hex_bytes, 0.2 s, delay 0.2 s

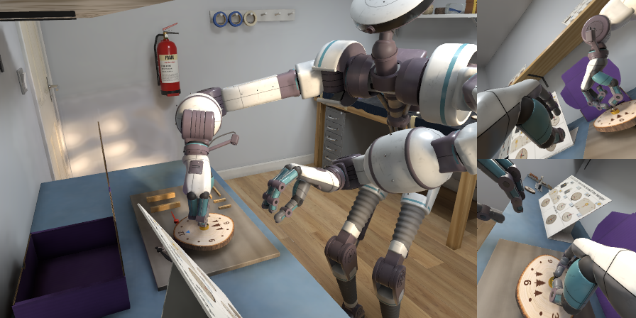R -104 486 807, -1 100 -1, -8 -1 -100, 0, tips 24 44 134, 28 70 136, 9 56 78. L 77 425 753, -65 58 -49, 47 82 34, 31, tips 21 -32 153, 30 -83 155, 6 -84 154. Base. Camera 551, -1 37 93, 100 2 0

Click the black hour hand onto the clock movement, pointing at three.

800800812800800800FFF800800800800800800800800800800800800800800800BD6800800800800800800800800800800800800
